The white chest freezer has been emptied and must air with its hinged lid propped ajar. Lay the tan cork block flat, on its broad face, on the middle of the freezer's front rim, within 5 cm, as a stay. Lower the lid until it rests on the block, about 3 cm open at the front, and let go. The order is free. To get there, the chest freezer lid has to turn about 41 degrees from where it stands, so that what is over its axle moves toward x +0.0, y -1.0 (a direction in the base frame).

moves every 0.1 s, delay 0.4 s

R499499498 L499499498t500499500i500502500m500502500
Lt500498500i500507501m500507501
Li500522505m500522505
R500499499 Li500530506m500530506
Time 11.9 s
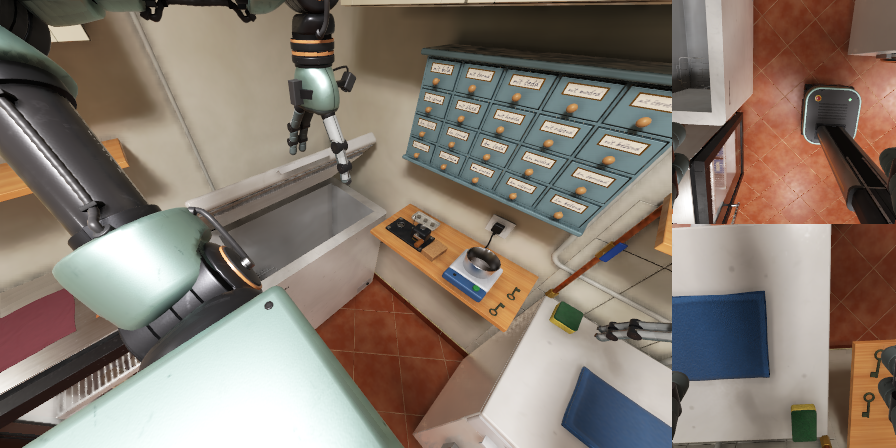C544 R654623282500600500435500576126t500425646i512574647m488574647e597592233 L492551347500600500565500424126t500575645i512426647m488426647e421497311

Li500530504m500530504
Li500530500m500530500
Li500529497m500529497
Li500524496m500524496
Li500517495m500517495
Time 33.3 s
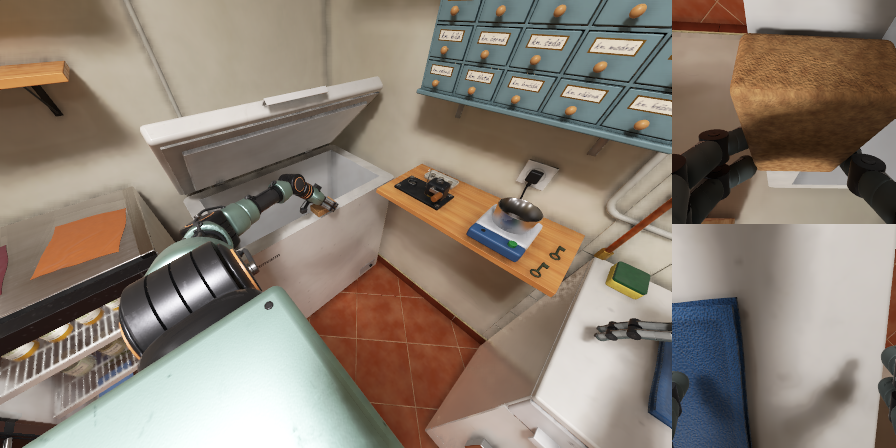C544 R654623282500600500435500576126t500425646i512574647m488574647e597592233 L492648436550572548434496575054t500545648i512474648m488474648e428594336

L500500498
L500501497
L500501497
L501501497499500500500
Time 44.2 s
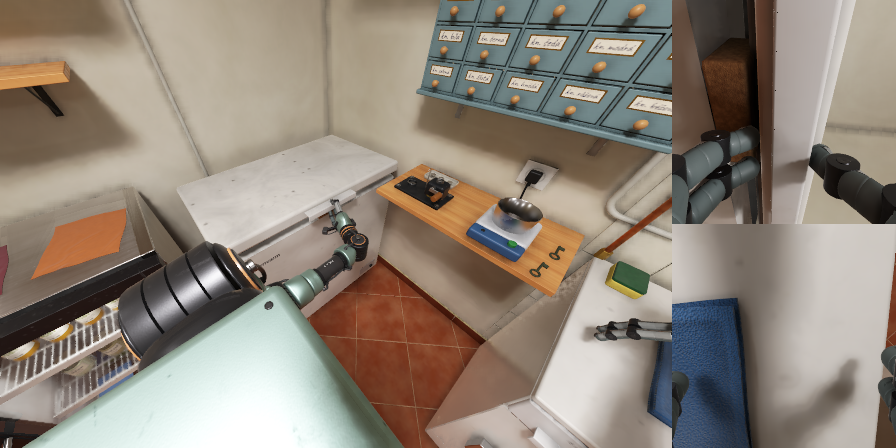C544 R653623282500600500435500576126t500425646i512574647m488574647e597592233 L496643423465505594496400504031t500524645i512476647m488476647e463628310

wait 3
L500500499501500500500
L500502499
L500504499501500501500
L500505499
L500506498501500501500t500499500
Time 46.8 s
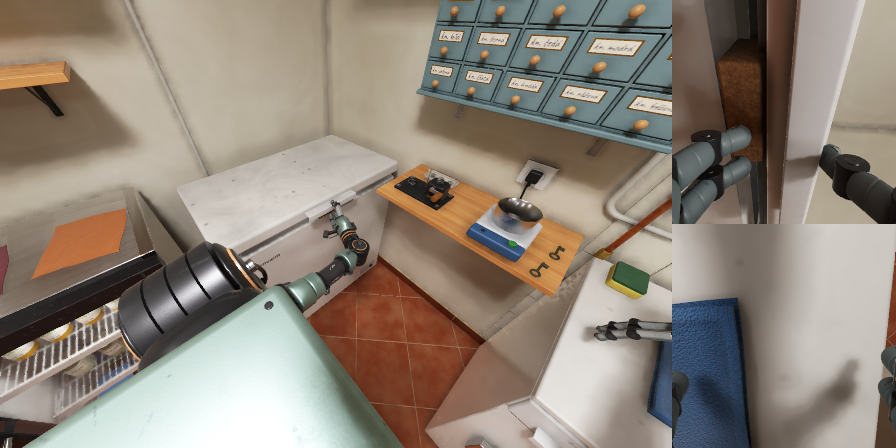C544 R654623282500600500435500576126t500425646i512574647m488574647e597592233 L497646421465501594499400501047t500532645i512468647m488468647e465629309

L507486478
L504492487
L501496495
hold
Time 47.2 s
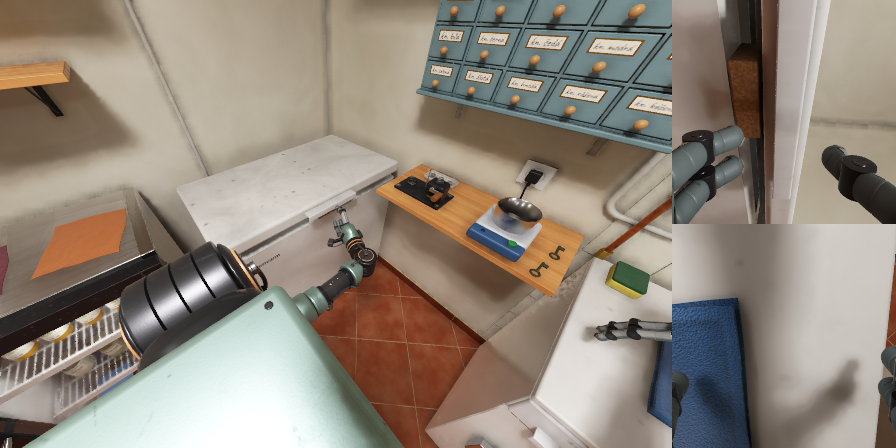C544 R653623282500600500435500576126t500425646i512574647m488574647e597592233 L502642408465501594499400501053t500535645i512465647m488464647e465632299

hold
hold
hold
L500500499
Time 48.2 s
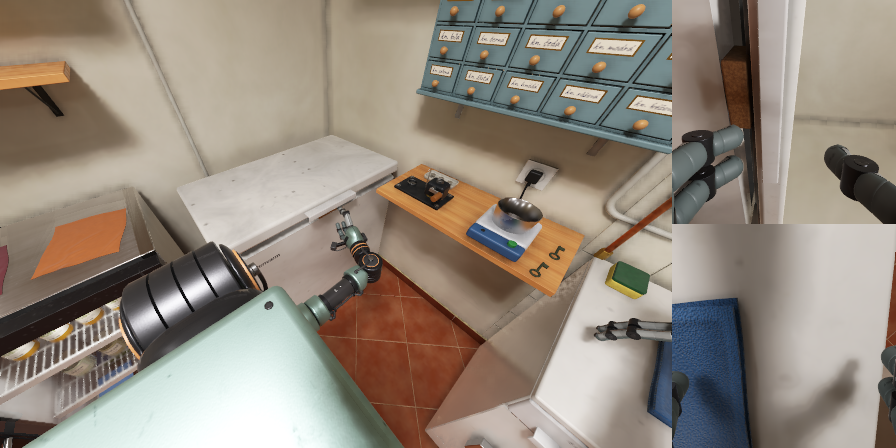C544 R653623282500600500435500576126t500425646i512574647m488574647e597592233 L504639402465501594499400501055t500536645i512464647m488464647e465633294

hold
hold
hold
hold
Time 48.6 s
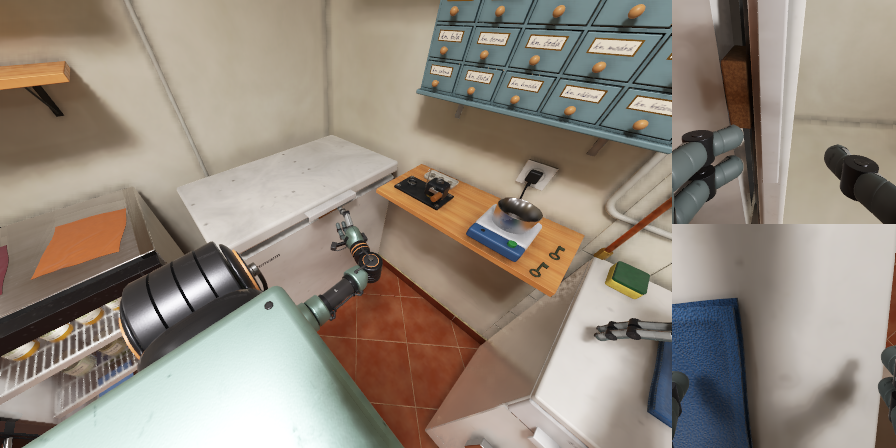C544 R653623282500600500435500576126t500425646i512574647m488574647e597592233 L504639402465501594499400501055t500536645i512464647m488464647e465633294

hold
hold
hold
hold
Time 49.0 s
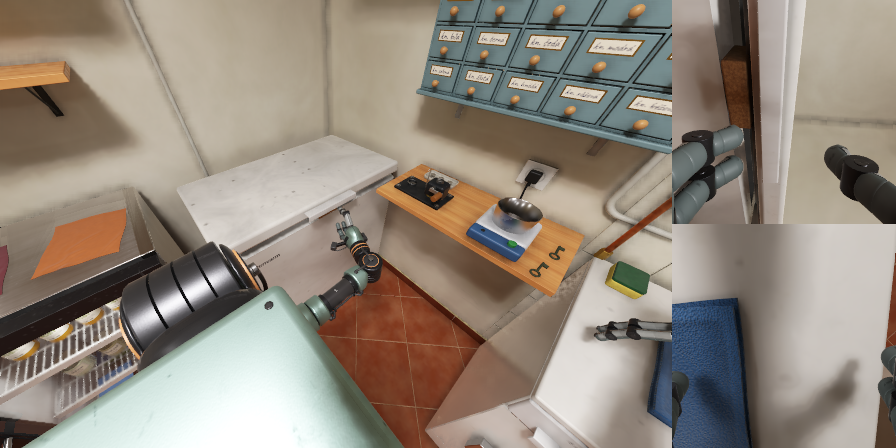C544 R653623282500600500435500576126t500425646i512574647m488574647e597592233 L504639402465501594499400501055t500536645i512464647m488464647e465633294

done
